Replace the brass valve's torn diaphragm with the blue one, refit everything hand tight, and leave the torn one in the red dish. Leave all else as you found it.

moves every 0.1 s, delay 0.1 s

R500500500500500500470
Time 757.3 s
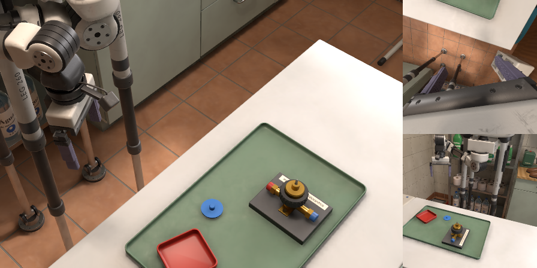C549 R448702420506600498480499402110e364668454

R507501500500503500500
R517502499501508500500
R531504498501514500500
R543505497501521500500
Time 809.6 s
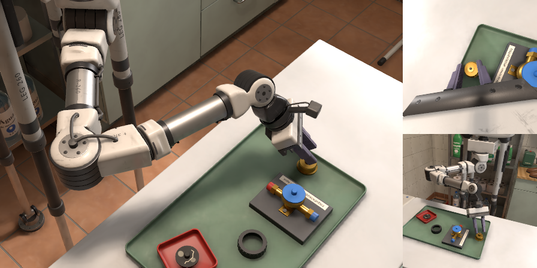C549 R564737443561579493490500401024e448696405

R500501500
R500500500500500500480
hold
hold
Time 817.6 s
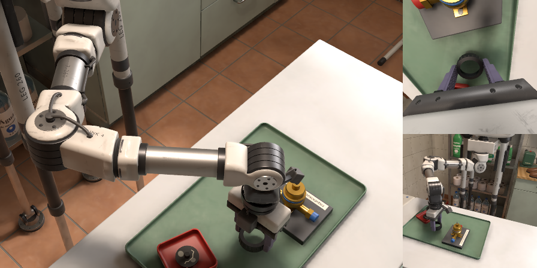C549 R530738393501600500581499442058e440680405

R515469515500455501500
R518474518500454500500
R520477521500454500500
R522480523500454500500
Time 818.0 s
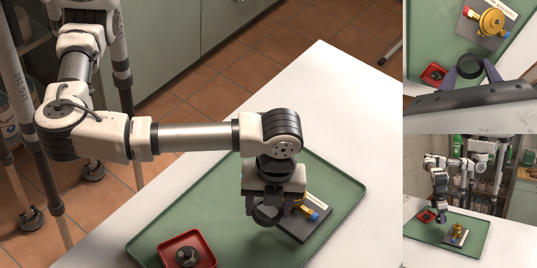C549 R536724399500600500600500505058e446675406

R524483525500455500500
R525487525500458500500
R524491524500463500500
R517500517500474500500
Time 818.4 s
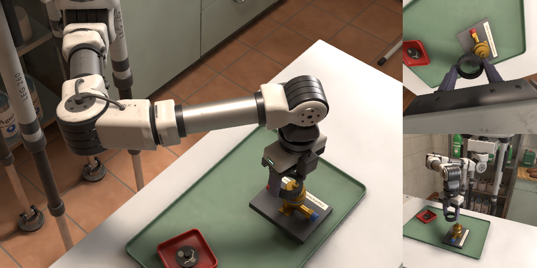C549 R546717410500600500576500565058e456673407

R509507509500486500500
R503507504501494500500
hold
R500500500500500500500
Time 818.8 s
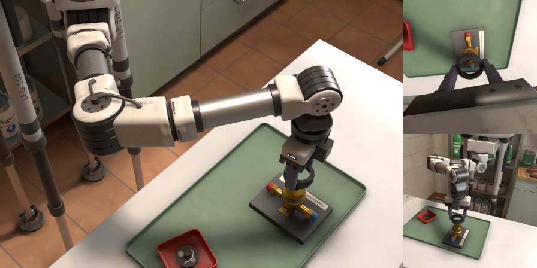C549 R551718415500600500556500583058e461674408

hold
R500501499
R500507500
R500514500
R500519499
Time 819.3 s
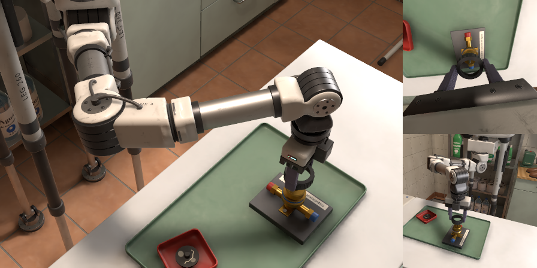C549 R551719415500600500556500583058e461674408

R500522499
R500520500
R500515501
R500508500
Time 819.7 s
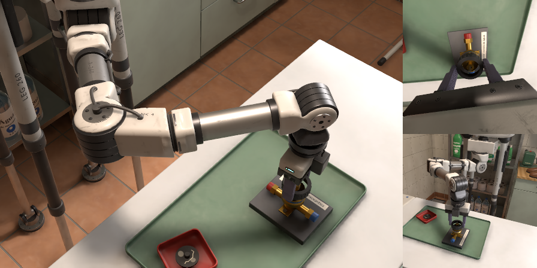C549 R551728415500600500556500583058e461679407

hold
R500500500
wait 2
R500502500
R500505500
